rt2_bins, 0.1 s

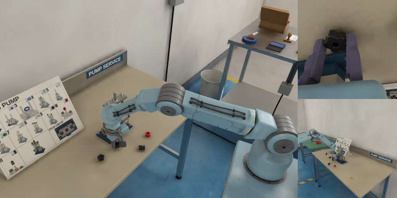R 709 76 807, -2 1 -100, 34 94 0, 31. Base. Camera 220 840 1752, 32 -74 -59, -90 -42 5

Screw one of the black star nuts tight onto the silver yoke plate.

0 128 129 133 128 128 128 185 128 128 128
